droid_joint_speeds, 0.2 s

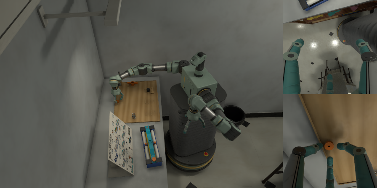R joints 85 28 -92 40 -120 101 44, 655 -332 50, 0 0 -100, -45 89 0, 43, tips 0 -30 147, 25 15 146, -25 15 147. L joints 153 76 -109 130 -109 146 -89, 253 360 329, 0 0 -100, 0 -100 0, 142, tips 0 82 147, 71 -41 147, -71 -41 147. Torso joints 302. Base. Camera 813 1202 1624, -18 -68 -71, -95 31 -6

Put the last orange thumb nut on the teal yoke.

[-0.13, -0.01, 0.03, -0.05, 0.04, -0.17, -0.21, 0.73, 0.000, 0.025, 0.000, -0.021, -0.015, -0.001, 0.012, -0.012, 0.001, 0.00, 0.00, 0.00, 0.00, 0.00, 0.01, -0.01, 0.00, 0.000, 0.000, 0.000, 0.000, 0.000, 0.000, 0.000, 0.000, 0.000, 0.000, 0.000, 0.000, 0.00]
